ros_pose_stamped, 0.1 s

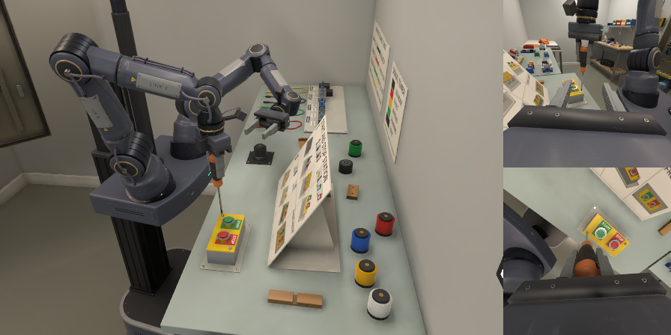R 345 -210 216, 0 1 -100, 81 -59 0, 32. L 386 12 230, -25 -97 -8, -97 25 0, 56. Base. Camera 757 -1015 769, -31 80 -52, 94 33 -4
right_pose: {position: {x: 0.3448, y: -0.2101, z: 0.2163}, orientation: {x: -0.892, y: -0.453, z: -0.003, w: 0.002}}
right_gripper: {position: 0.0317}
left_pose: {position: {x: 0.3859, y: 0.0118, z: 0.2299}, orientation: {x: 0.451, y: -0.580, z: 0.417, w: 0.535}}
left_gripper: {position: 0.0561}
base: {forward: 0.0000, left: 0.0000, turn_left: 0.000}

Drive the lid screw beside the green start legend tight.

right_pose: {position: {x: 0.3460, y: -0.2099, z: 0.2158}, orientation: {x: -0.761, y: -0.648, z: -0.002, w: 0.003}}
right_gripper: {position: 0.0000}
left_pose: {position: {x: 0.3862, y: 0.0117, z: 0.2295}, orientation: {x: 0.451, y: -0.580, z: 0.417, w: 0.535}}
